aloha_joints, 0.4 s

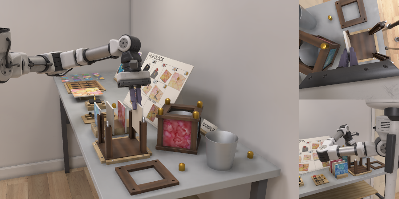R joints -37 80 77 113 80 87 37, 637 -220 161, -16 -37 -91, -92 39 0, 6. Torso joints 622. Base. Camera -59 -1013 504, 66 69 -29, 73 -69 1
[-0.648, 1.393, 1.336, 1.974, 1.388, 1.523, 0.641, 0.05, 0.622, 0.000, 0.000, 0.000]

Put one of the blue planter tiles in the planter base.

[-0.671, 1.314, 1.417, 1.979, 1.479, 1.486, 0.677, 0.00, 0.623, 0.000, 0.000, 0.000]
